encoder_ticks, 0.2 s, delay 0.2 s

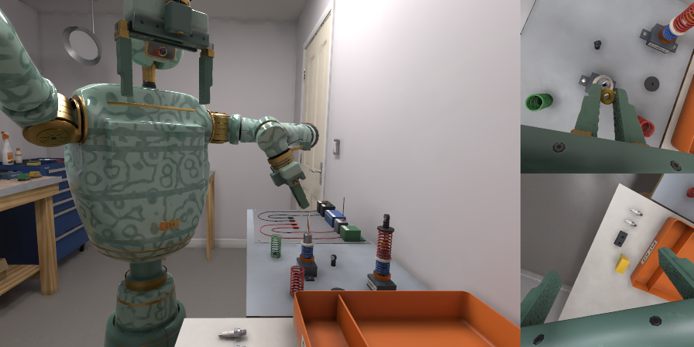R joints 134 32 -102 87 -102 127 -163, 451 -170 1304, 0 0 -100, 11 99 0, 110. L joints 89 46 -88 126 121 -144 8, 421 247 1064, 28 39 -88, 82 -57 0, 16. Torso joints 388. Base. Camera 856 -404 1242, -67 73 -13, 73 68 3
3575,2414,888,3042,886,3488,189,110,3064,2568,1045,3487,3427,415,2143,16,388,0,0,2048

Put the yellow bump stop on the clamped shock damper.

3575,2414,889,3041,886,3488,189,110,3050,2573,1055,3479,3411,420,2125,0,388,0,0,2048
